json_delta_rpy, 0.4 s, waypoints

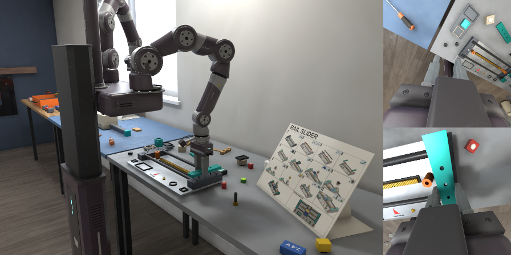R 262 -259 79, 0 0 -100, 0 -100 0, 33. L 301 350 388, 0 0 -100, 35 -94 0, 32. Base. Camera -502 -1185 567, 59 77 -24, 79 -61 -1

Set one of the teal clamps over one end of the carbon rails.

{"right": {"position": {"x": 0.5, "y": -0.2, "z": -8.4}, "rotation": {"roll": 0.0, "pitch": -0.1, "yaw": 0.0}, "grip": 0.00}, "left": {"position": {"x": 0.2, "y": -0.1, "z": 0.0}}, "base": {"forward": 0.1, "left": -0.1, "turn_left": 0.0}}
